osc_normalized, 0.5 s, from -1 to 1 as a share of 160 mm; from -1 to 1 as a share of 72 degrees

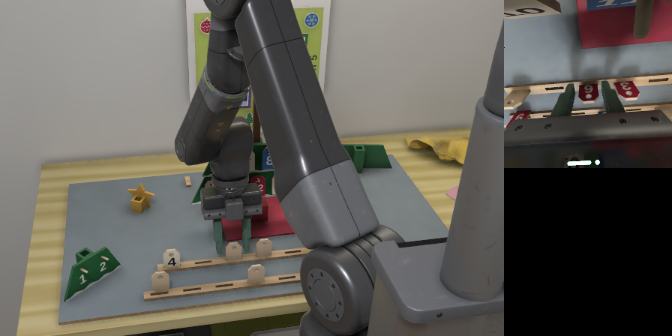R 432 107 41, -16 0 -99, 0 -100 0, 42. Base. Camera -545 274 838, 83 -17 -53, -19 -98 1

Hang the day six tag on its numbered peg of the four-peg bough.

[0.001, -0.002, -0.009, 0.001, -0.005, 0.000, 1.00, 0.000, 0.000, 0.000]
